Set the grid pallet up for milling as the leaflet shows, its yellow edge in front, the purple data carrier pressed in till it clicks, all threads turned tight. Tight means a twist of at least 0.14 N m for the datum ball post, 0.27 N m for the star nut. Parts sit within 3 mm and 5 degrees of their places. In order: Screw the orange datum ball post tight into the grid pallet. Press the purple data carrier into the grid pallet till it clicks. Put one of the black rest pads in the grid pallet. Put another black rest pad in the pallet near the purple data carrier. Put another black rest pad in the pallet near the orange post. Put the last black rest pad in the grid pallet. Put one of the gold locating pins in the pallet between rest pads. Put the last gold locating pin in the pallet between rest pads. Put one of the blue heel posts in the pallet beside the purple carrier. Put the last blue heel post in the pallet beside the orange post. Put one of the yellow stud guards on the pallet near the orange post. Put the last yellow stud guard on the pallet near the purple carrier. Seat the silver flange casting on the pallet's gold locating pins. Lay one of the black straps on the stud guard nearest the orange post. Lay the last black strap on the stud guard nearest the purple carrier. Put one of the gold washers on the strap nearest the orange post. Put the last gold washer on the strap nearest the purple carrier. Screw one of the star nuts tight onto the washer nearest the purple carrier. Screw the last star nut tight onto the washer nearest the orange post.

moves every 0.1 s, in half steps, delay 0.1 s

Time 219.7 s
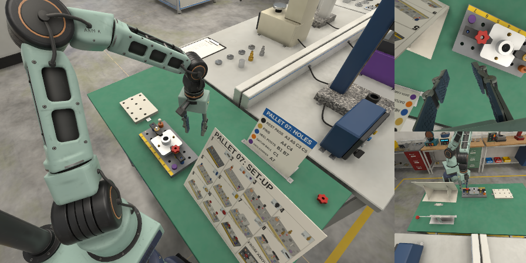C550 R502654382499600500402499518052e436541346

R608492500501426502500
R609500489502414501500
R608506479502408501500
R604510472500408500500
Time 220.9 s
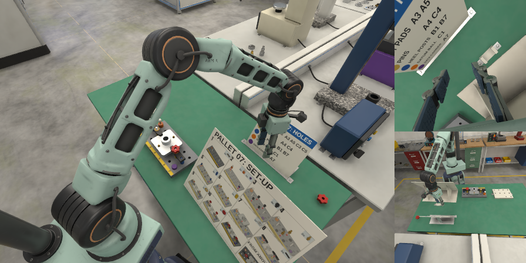C550 R567663360501600494528493404052e491555341

R584524438499406498500
R586526436499404498500
R584526436501408498500
R586526436501408498500
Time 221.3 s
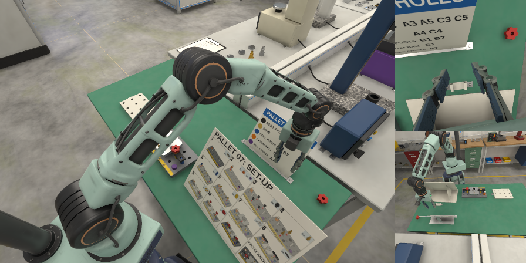C550 R586669346505600496583493445052e506560330

R584526436501412498500
R583528441499420498500
R587532442499432498500
R586538446501448498500
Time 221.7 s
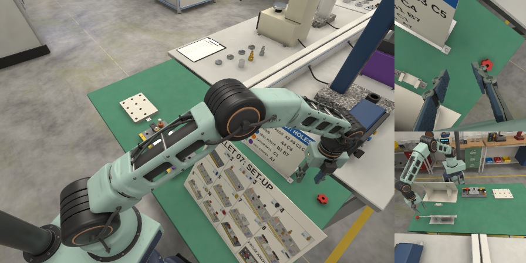C550 R605675333506600500600494502052e520573317

R579542450501464498500
R555542467501482498500
R535540484499494498500
R515528496
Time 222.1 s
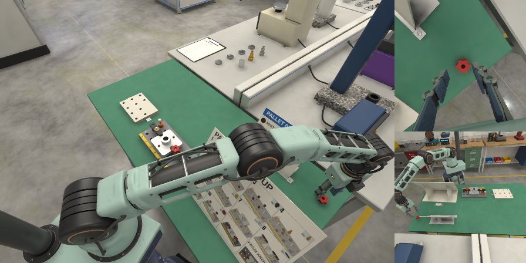C550 R617684326506600501598493519052e529592309

R504516499
R500506500
R501502502
hold
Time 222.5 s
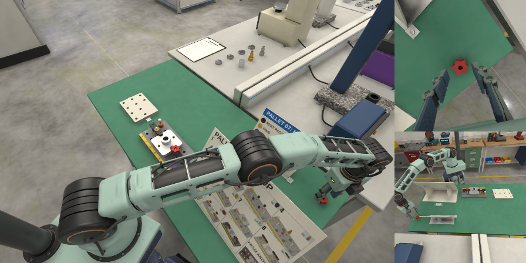C550 R618686325507600501598493519052e529594309

hold
R500520500
R502536501
R502536501500498500500
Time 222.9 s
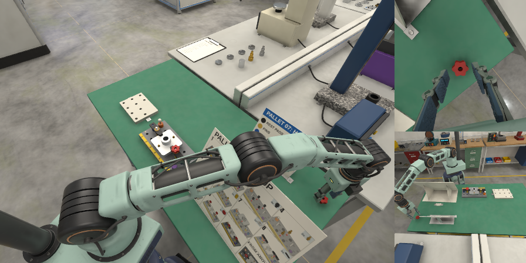C550 R618690326507600501598493519052e530597310

R502522499
R500510500
R500504500
hold
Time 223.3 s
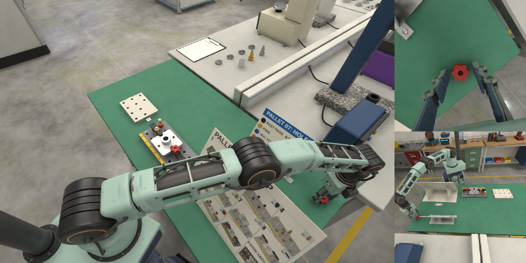C550 R618693326507600501598493520052e530599309

hold
R500500500500500500460
R500500500500500500460
R500500500500500500460
R500500500500500500460
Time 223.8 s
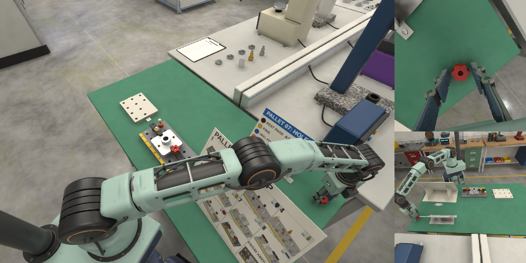C550 R618693326507600501598493520036e530599309

hold
hold
R500496500
R496476501
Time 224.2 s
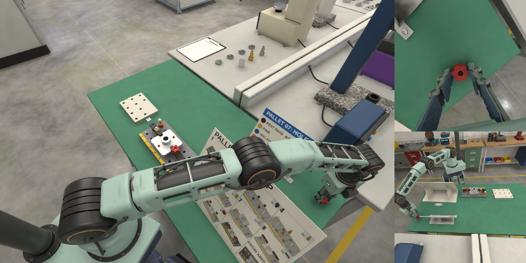C550 R618693326507600501598493520035e530599309

R487454504
R460442514
R432442524
R414448535e447380532
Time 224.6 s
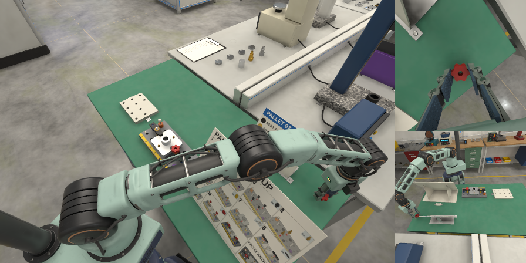C550 R613684328508600502598492520035e525579312

R410460542501498502500e445402533
R409472547499486502500
R409474553499470502500
R410476557499450502500
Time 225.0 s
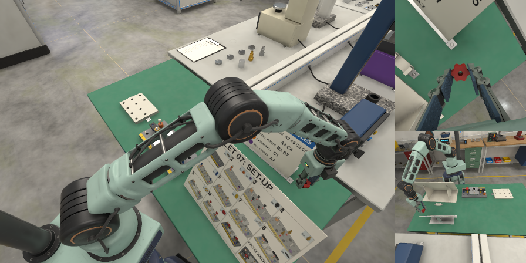C550 R593676337508600502596491527035e512559317

R411480559499432502500
R413484560501420502500
R414484562501410502500
R416484562499408502500
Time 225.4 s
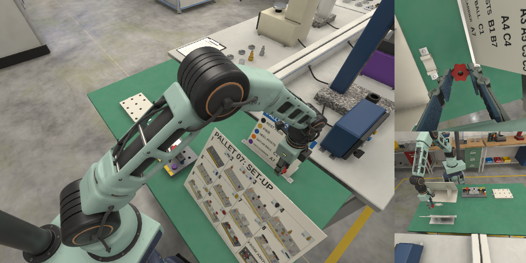C550 R574671350506600505569492572035e504549316

R414486564499406502500
R414488564499408502500
R414488564499408502500
R414488562498408501500
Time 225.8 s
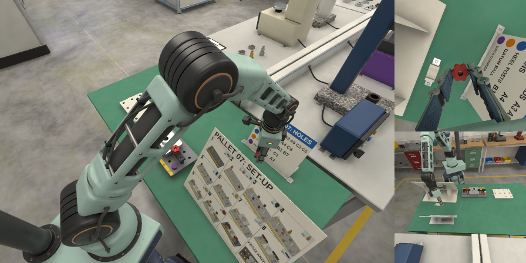C550 R555668363501600506505494600035e499544315

R412490563498406501500e479490514
R411490561498408501500e488494510
R409490561498406501500e510506491
R412492556498408499500e531518479
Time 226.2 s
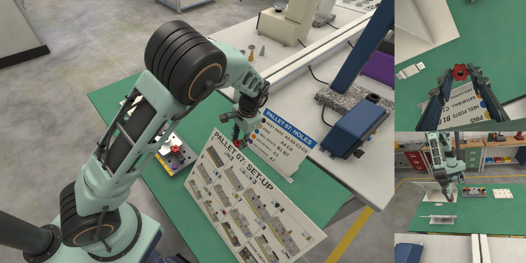C550 R535666377498600503439496579035e497543316

R410492555498408499500e543530477
R410492555499414498500e544536487
R408492556500422500500e550548494
R407492552500442500500e532540511
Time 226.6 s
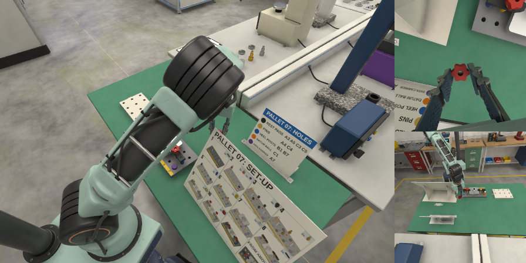C550 R515664388498600500403498523035e507551314

R406494550502460499500e505520532
R401496545501478498500e481502543
R398496542
R398498538
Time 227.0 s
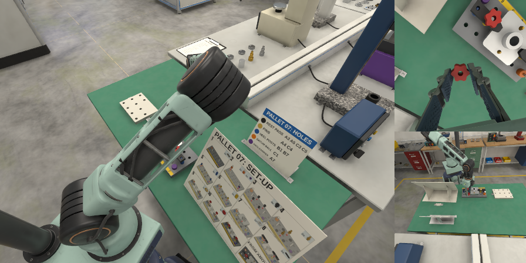C550 R494663398500600500400500497035e504553322

R397498534
R396502528
R394506522
R396512515
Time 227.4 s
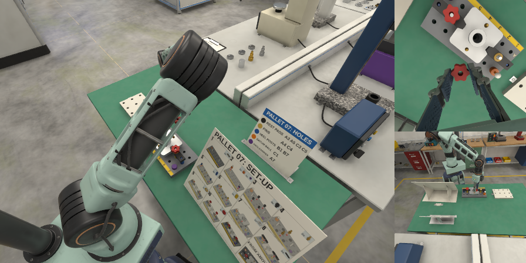C550 R472663405500600500400500497035e495552333

R401518512
R424528505
R452534499
R477528498
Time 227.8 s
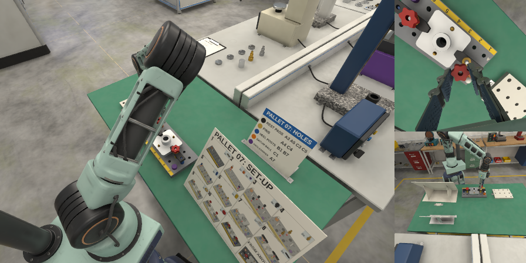C550 R453668407500600500400500497035e489553341

R494518500
R500510500
hold
hold
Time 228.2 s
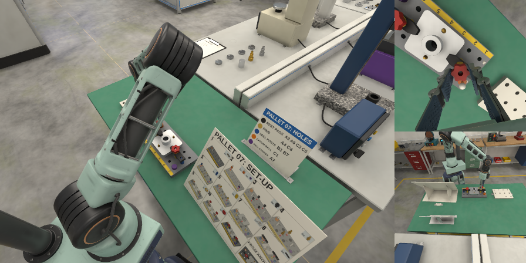C550 R451672407500600500400500497035e488554343

hold
R500502500
R502506499
R502510499
R500510500
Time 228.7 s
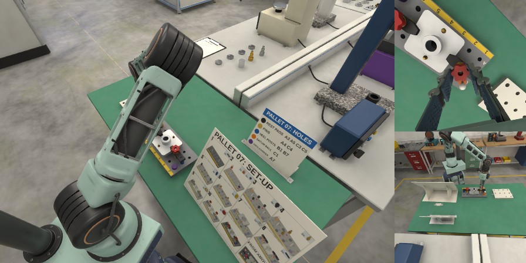C550 R451673407500600500400500497035e489555343

R498510501
R498512501
R502512499
R502508499
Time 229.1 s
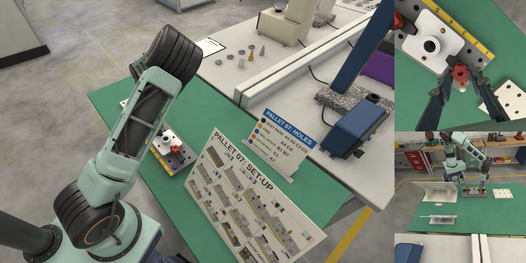C550 R451675406500600500400500497035e489556344

hold
hold
R500502500
R500506500
R500508500
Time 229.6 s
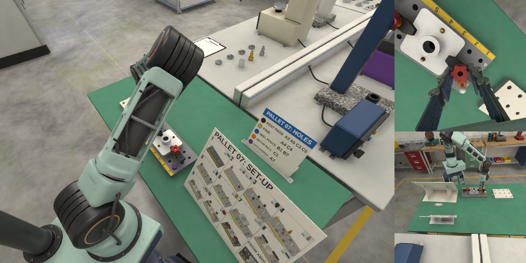C550 R451675407499600500400499497035e489556344

R500500500
hold
hold
hold
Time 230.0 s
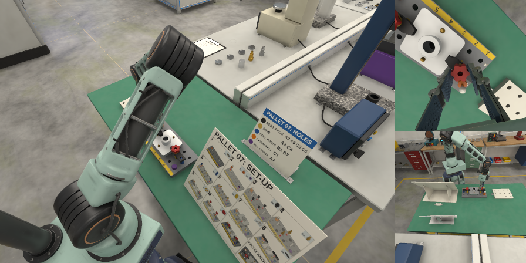C550 R451675406499600500400499497035e489556344

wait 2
R500500500499544498500
R500500500499588498500
R500500500499606498500
R500500500499608498500
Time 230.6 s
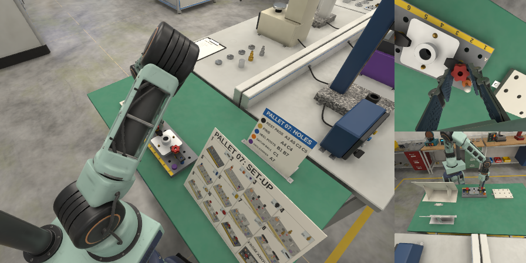C550 R451676406499600500408499538035e484552344

R500500500499606498500
R500500500498606499500
R500500500498606499500
R500500500498608499500
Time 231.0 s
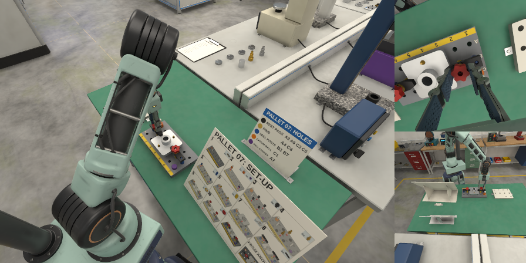C550 R451676406500600501464499593035e475547345

R500500500498606499500
R500500500498606499500
R500500500498604499500
R501500502498606501500
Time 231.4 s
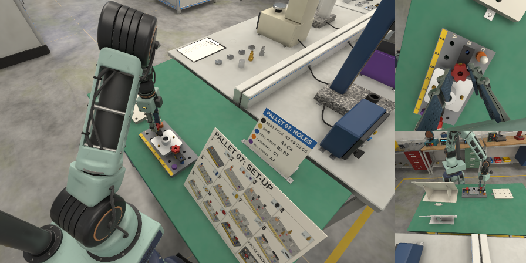C550 R451676406501600501541499591035e466544345

R501500502498608501500
R501500502498606501500
R501500502498604501500
R501500502498606501500
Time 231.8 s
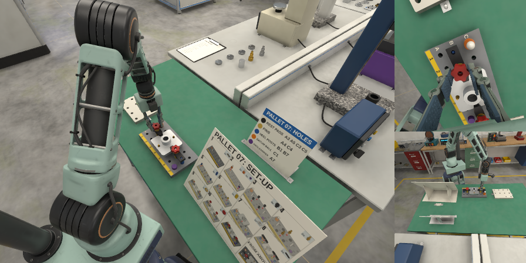C550 R451676406501600500594499533035e458542346

R501500502500606500500
R501502502500606500500
R501502502500606500500
R501502502502608499500
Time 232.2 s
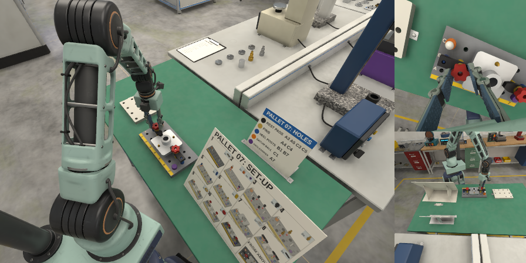C550 R451676406501600499589499455035e450542347

R500502500502604499500
R500502500502606499500
R500502500501606498500e475498499
R500502500501606498500
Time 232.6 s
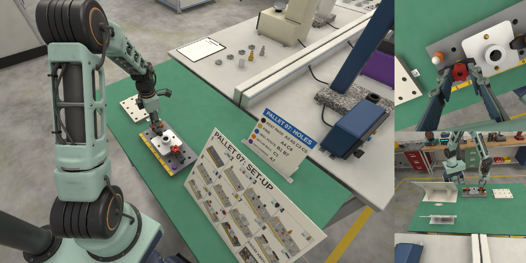C550 R451676406500600499530499405035e444542347

R502502499502606499500
R500502500502606499500
R500502500501606498500
R500502500501606498500
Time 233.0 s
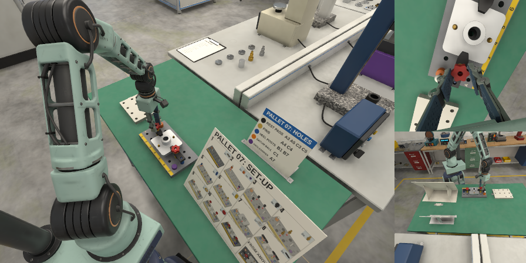C550 R451676406500600499452499412035e437542348

R500502500501608498500
R500502500501608498500
R500502500499606498500
R500502500499598498500
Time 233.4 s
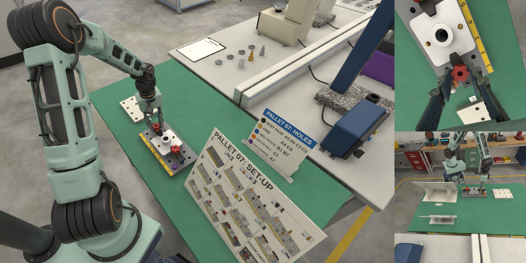C550 R451676407500600499403500475035e429544348

R500502500501560498500
R500502500499522498500
hold
hold
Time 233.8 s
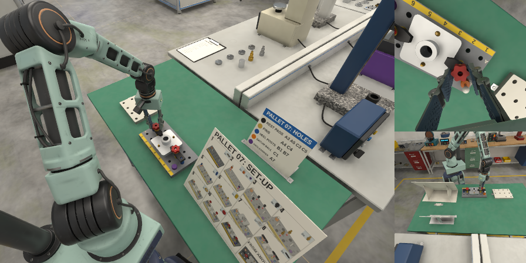C550 R451676407500600499401500512035e426545348

R500502500502500499510
hold
hold
hold
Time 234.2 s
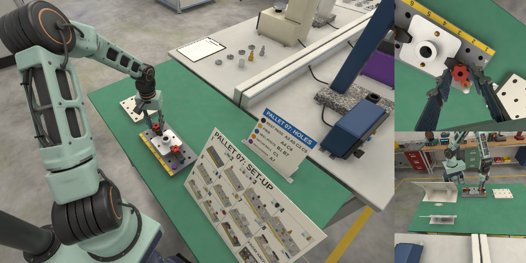C550 R451676406500600500401500512045e426545348

R500500500500492500500
R500500500500454500500
R500500500500414500500
R502498501500396500500
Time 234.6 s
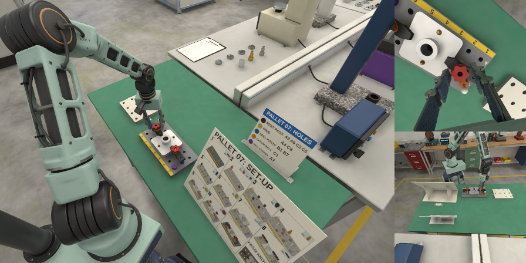C550 R451676406500600500401500489045e429544348

R501498502500394500500
R500500500500394500500
R499500498500394500500
R500500500500394500500
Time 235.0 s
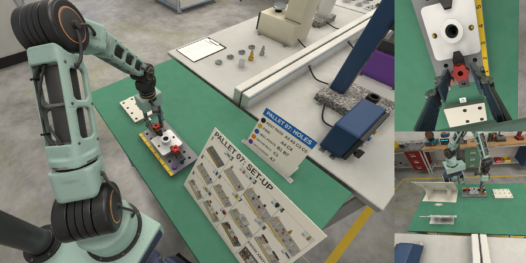C550 R451676407500600500439500421045e437542348

R500500500500392500500
R500500500500392500500
R500500500500392500500
R500500500500396500500
